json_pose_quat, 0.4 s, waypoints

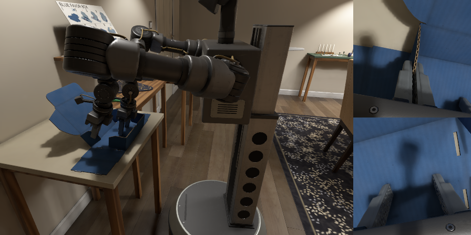R 485 36 777, 25 -3 -97, -12 -99 0, 59. L 553 182 827, 40 -6 -92, -13 -99 1, 3. Base. Camera 173 867 1242, 7 -90 -43, -100 -8 1
{"right": {"position": [0.485, 0.036, 0.777], "rotation": [0.007, 0.990, -0.061, 0.124], "gripper": 0.059}, "left": {"position": [0.553, 0.182, 0.827], "rotation": [0.017, 0.977, -0.061, 0.204], "gripper": 0.003}, "base": [0.000, 0.000, 0.000]}

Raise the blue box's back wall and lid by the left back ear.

{"right": {"position": [0.487, 0.034, 0.766], "rotation": [0.005, 0.990, -0.065, 0.122]}, "left": {"position": [0.527, 0.185, 0.795], "rotation": [0.018, 0.968, -0.068, 0.239], "gripper": 0.001}, "base": [0.000, 0.000, 0.001]}
